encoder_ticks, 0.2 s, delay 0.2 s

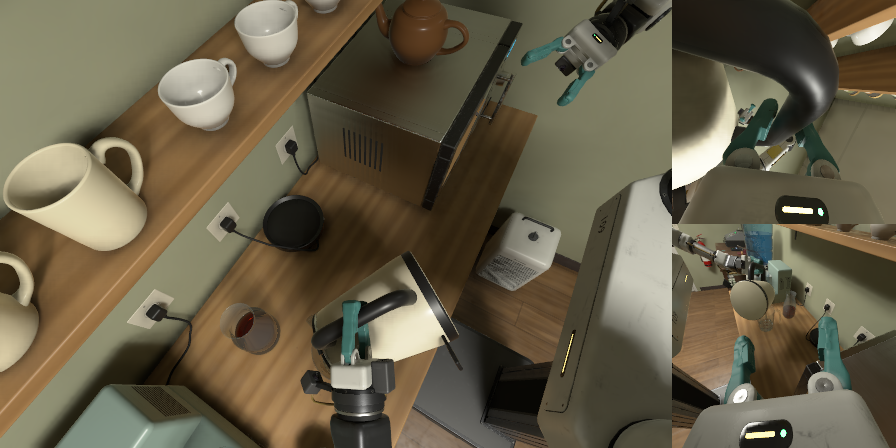R joints 18 38 -44 124 -114 -113 172, 312 -290 470, 41 89 -19, 89 -34 32, 72. L joints 101 100 58 122 17 43 155, 407 169 393, 51 -84 18, 22 33 92, 14. Torso joints 980. Camera 354 248 837, 29 -36 -89, -86 -51 -7
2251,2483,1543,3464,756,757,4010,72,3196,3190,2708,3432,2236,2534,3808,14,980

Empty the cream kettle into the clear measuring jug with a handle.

2252,2483,1543,3464,755,757,4008,72,3184,3205,2721,3359,2316,2572,3881,0,980
